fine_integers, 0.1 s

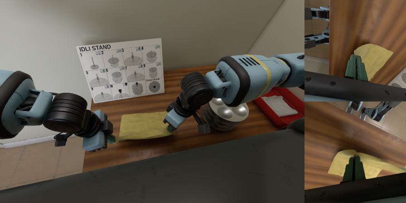R 331 -125 126, -5 21 -98, -56 80 21, 2. L 331 103 128, 1 -21 -98, 100 1 1, 2. Base. Camera 154 -15 564, 58 -12 -80, -20 -98 0
33140,-12532,12598,-9197,29674,3452,235,33091,10305,12820,20942,21226,-2114,176,0,0,0

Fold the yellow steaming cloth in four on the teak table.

33035,-12482,12515,-9162,29721,3438,512,32924,10364,12734,20958,21230,-2135,0,2,1,0
